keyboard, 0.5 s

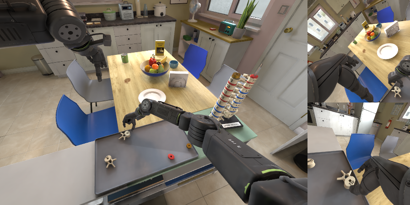R -148 602 408, -21 90 -39, -88 0 48, 26, tips 13 13 104, 12 66 106, 6 37 62, -8 33 56, -17 33 50. L -188 228 397, 0 100 0, 14 0 -99, 81, tips 13 10 103, 18 -89 104, 3 -90 105, -11 -90 102, -24 -88 86. Base. Head -8 44. Camera 662, 0 70 72, 100 0 0

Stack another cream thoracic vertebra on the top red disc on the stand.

R> a4 f25 s6 q1 x1 thumb 0 2 0 index 0 -1 0
